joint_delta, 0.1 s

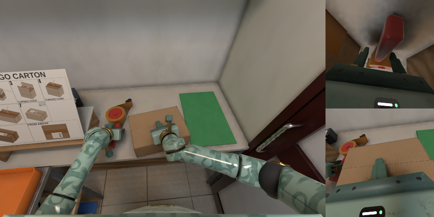R joints 34 17 -77 90 -8 -60 -89, 481 21 119, 82 32 -48, 36 -93 0, 0. L joints 5 12 -12 87 21 -56 25, 496 243 34, 65 -4 -76, 6 100 0, 60. Torso joints 475. Base. Head 0 50. Camera 103 0 688, 64 0 -77, 0 -100 0

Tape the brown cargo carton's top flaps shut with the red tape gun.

R502496498489508505498500 L523496493449491533490500 B500500500
